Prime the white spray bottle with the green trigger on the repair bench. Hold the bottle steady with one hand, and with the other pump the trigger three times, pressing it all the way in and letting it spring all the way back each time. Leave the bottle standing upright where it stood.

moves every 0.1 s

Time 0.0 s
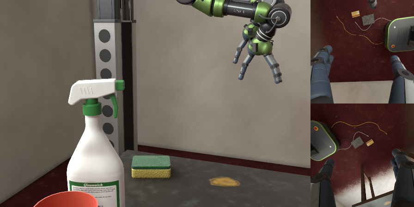C515 R599549542506600500573496431126t500425646i512574647m488574647e532469564 L604536578502600491416507553126t500575645i512426647m488426647e563458638

R499499500 L499499501t500499500i500501500m500501500
R495500494500502499500 L497498497499499500500t500491500i500509500m500509500
R489500484499506497500 L494496491498498501500t500488500i500512500m500512500
R478501470498511494500 L489494484497496501500t500489500i500511500m500511500
R469500457497515492500 L485491477496495502500t500497500i500502500m500502500
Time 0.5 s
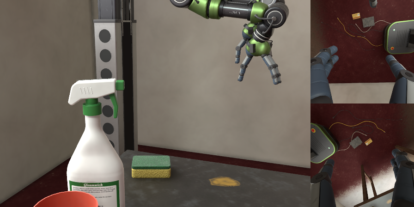C515 R595549535510599498567492426126t500425646i512574647m488574647e528472563 L602535574501599488414507550108t500563646i512438647m488438647e563458637

R463501449497518490500 L482489472495494502500t500488502i500509502m500509502
R461501446497519490500 L481489470495493503500t500497500i500502500m500502500
R460502445496520490500 L481489470494493503500t500487501i500510501m500510501
R461502445496520490500 L482489470494493503500t500503499i500499499m500499499
R461502446496520490500 L482489470494493503500t500495500i500504500m500504500
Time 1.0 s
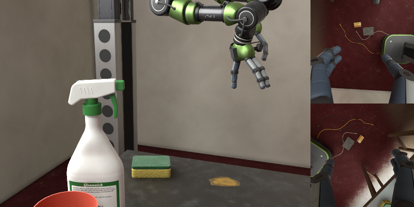C515 R579550511523597489541480411126t500425646i512574647m488574647e511479560 L594531561499598481409507541095t500556647i512444648m488444648e561455633

R460502447496520490500 L482489471494492503500t500506499i500496499m500496499
R459502447496520489500 L480489471494492503500
R458502448496520489500 L479489472494492503500
R458502449496520489500 L480488472494493503500
R458502450496520490500 L480488472494493503500
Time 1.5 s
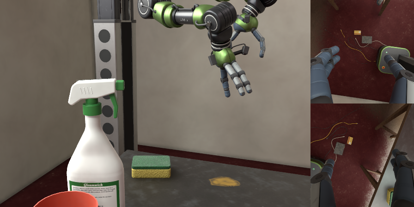C515 R562551488533591476509471405126t500425646i512574647m488574647e500482557 L586526548497596472405506530102t500560646i512441647m488441647e558453629

R458502451496521490500 L480488472493492503500
R458502452496521490500 L479488473493492504500
R458502453496521490500 L478489473493492504500
R458501454496520490500 L478488473494492503500
R457501454496520490500 L478488474494492503500
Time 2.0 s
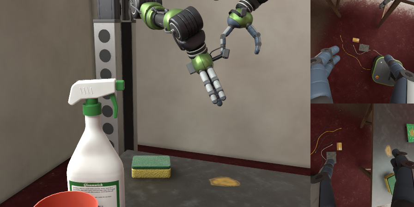C515 R544552466537584460475468409126t500425646i512574647m488574647e492482553 L577522535496593463402503518103t500560646i512441647m488441647e555453627

R456501455495520490500 L477488474494492503500
R456502456496520490500 L477488475493492503500
R456502457496520490500 L477487474493492503500
R456502457496521489500 L477487475493492503500
R455502458496521489500 L476487475493492504500
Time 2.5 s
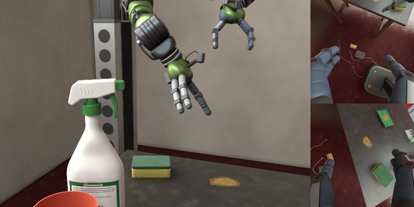C515 R525553446535576445444470423126t500425646i512574647m488574647e485480546 L567516523497589455400500505103t500560646i512441647m488441647e550454625

R455502459496521490500 L476488476493492504500
R455501459496520490500 L475488476493492504500
R458501463496519491500 L476488478493492503500
R461501468497517491500 L479489481494493503500
R468501475497514493500 L482491485495494502500
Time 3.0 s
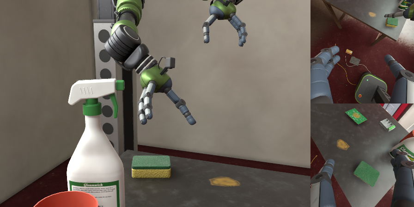C515 R507554429528568433421477443126t500425646i512574647m488574647e479474536 L557512512498584446400494494103t500560646i512441647m488441647e545455624

R475500481498511495500 L487493489496495502500
R485499489498507497500 L491495494
R492498495
hold
L499499501
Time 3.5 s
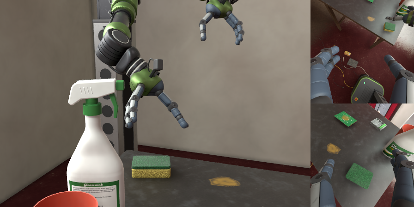C515 R502555425525566429416478450126t500425646i512574647m488574647e476470531 L555510510499583444401493491103t500560646i512441647m488441647e543456623

hold
hold
hold
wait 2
R499497502 L499498503
R499497503
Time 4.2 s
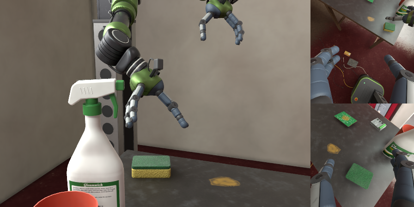C515 R502554425525566429416478450126t500425646i512574647m488574647e476471531 L555510510499583444401493491103t500560646i512441647m488441647e543456623

hold
L499499503
hold
R500499501
hold
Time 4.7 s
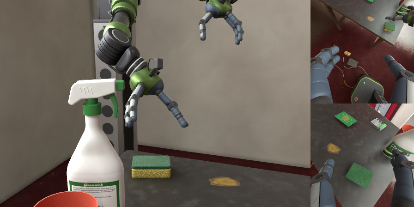C515 R502554425525566429416478450126t500425646i512574647m488574647e476471532 L554510510499583444401493491103t500560646i512441647m488441647e542456624

R500498501
Re500503501
Re500507503
Re500511505 L499498501e500508500
Re500514506 Le500510500
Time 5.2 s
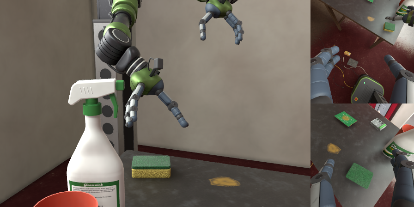C515 R502554425525566429416478450126t500425646i512574647m488574647e476473533 L554510510499583444401493491103t500560646i512441647m488441647e542458624

Re500516507 Le500512500
Re500518508 Le499513500
Re500520508 Le500515500
Re500522508 Le500516499
Re500524508 Le500518500
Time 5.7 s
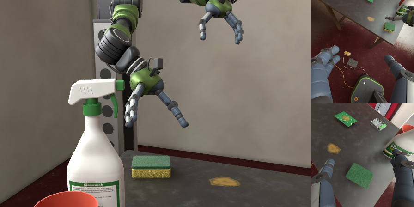C515 R502554425525566429416478450126t500425646i512574647m488574647e477482537 L554510510499583444401493491103t500560646i512441647m488441647e542464624

Re500526508 Le500520499
Re500527508 Le500521499
Re500528507 Le501522498
Re500528506 Le501522498
Re500529505 Le501522497
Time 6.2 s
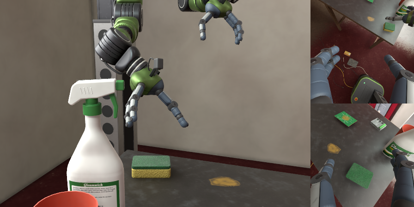C515 R502554425525566429416478450126t500425646i512574647m488574647e477494540 L554510510499583444401493491103t500560646i512441647m488441647e542473624

R500497501e500529504 Le501522497
Re500529504 Le501522496
Re500528503 Le501521495
Re500527502 Le502520495
Re500526501 Le501520495
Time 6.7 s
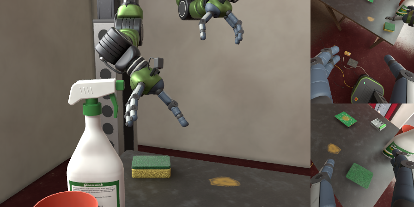C515 R502554425525566429416478450126t500425646i512574647m488574647e477506542 L554510510499583444401493491103t500560646i512441647m488441647e543483622

Re500526500 Le502520495
Re500526499 Le502520495
Re500526498 Le502519494
R499499501e500526498 Le502519494
Re500525497 Le502518494
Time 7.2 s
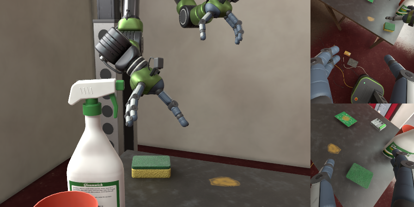C515 R502554425525566429416478450126t500425646i512574647m488574647e477518542 L554510510499583444401493491103t500560646i512441647m488441647e544491620

Re500524497 Le502517494
Re500523496 Le502516494
Re500523496 Le502516494
Re500523495 Le503516494
Re500523494 L500499502e502516493
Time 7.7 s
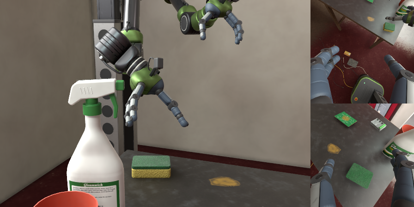C515 R502554425525566429416478450126t500425646i512574647m488574647e477529541 L554510510499583444401493491103t500560646i512441647m488441647e545499618

Re500523494 Le502516493
Re500520494 Le502513494
Re500516495 Le502510495
Re500513495 Le501508496
Re500511496 Le501507496
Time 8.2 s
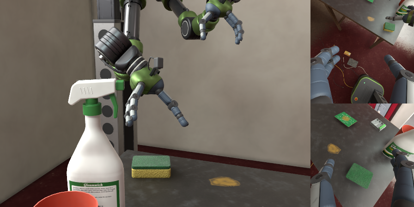C515 R502554425525566429416478450126t500425646i512574647m488574647e477537539 L555510510499583444401493491103t500560646i512441647m488441647e546504615

L499500501
R500500501e500507497 Le500505498
Re500506498
hold
hold
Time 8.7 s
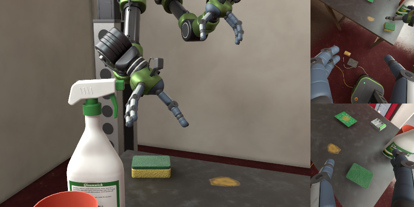C515 R502554425525566429416478450126t500425646i512574647m488574647e477540538 L554510510499583444401493491103t500560646i512441647m488441647e546506614

hold
hold
R492501496500504498500
R485501489499507496500
R475502481498512494500
R468502476497515492500
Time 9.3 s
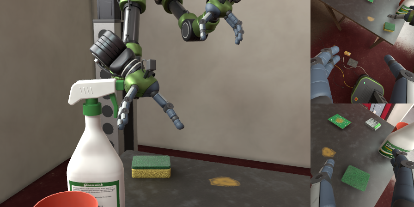C515 R496555420521564426411482459126t500425646i512574647m488574647e475540538 L554510510499583444401493491103t500560646i512441647m488441647e546506614

R464503473497517491500
R462503472497518491500
R462503472497518491500
R462503473497518491500
R466502476497517492500
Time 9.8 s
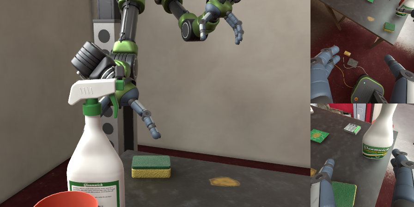C515 R480556408509559420401494484126t500425646i512574647m488574647e471537534 L554510510499583444401493491103t500560646i512441647m488441647e546506614

R470502480497515493500
R476501485497511495500
R482500490498508496500
R489500495499505497500
hold
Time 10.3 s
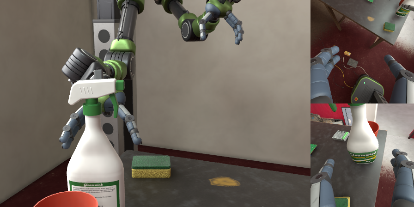C515 R472557402502556417400501498126t500425646i512574647m488574647e469536532 L554510510499583444401493491103t500560646i512441647m488441647e546506614

hold
hold
R501507487499501501500
R502516473
R502523463
R501524463t500504500i500496500m500496500
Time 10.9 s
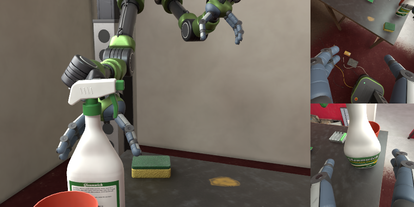C515 R472562394501556417400500499126t500425646i512574647m488574647e468531526 L554510510499583444401493491103t500560646i512441647m488441647e546506614

R500520470500501501500t500512500i500488500m500488500
R500514479
R500507489t500511499i500489499m500489499
Rt500511499i500490499m500490499
Rt500511500i500489500m500489500
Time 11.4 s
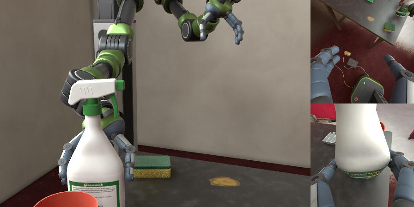C515 R472568385499556417400499500102t500440645i512559647m488559646e468520515 L554510510499583444401493491103t500560646i512441647m488441647e546506614

Rt500505500i500499500m500499500
Rt500508501i500494501m500493501
Rt500519502i500486502m500485502
Rt500526500i500479501m500478501
hold
Rt500527499i500477500m500476500
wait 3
R500487504
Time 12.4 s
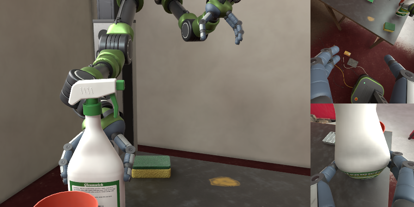C515 R472568385499556417400499500096t500444645i512556647m488557646e468520515 L554510510499583444401493491103t500560646i512441647m488441647e546506614

R502473507500499499500
R508457516499498499500
R514445526499497500500 L499498503499500500500
R520447541499496500500 L495496501498498500500
R524452548499495500500 L490495496497496501500
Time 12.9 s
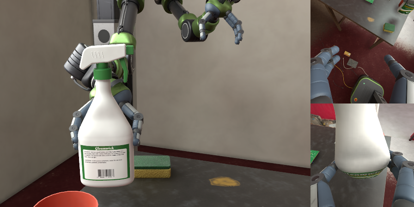C515 R477551394503556417400500497096t500444645i512556647m488557646e470529524 L554509509500582443401493490103t500560646i512441647m488441647e546507614

R527463554499494500500 L482492490496494502500
R530472556499493500500 L477490486494493503500
R531482558499493500500 L473489484493492503500
R532488559499493500500 L474488484493492503500
R533493560500492500500 L473488484493492503500
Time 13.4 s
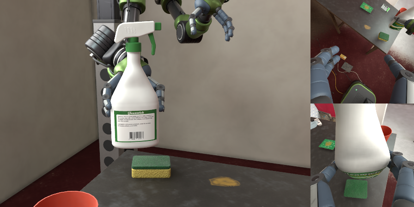C515 R490543418510556418401499487096t500444645i512556647m488557646e474542541 L544506502503578437403487480103t500560646i512441647m488441647e540508613

R533495560500492500500 L474488484493492503500
R532496560500492499500 L473488484493492503500
R532497561499493499500 L473488483493492504500
R533497561499493499500 L473488483493491503500
R533497561499493500500 L473488484493491503500
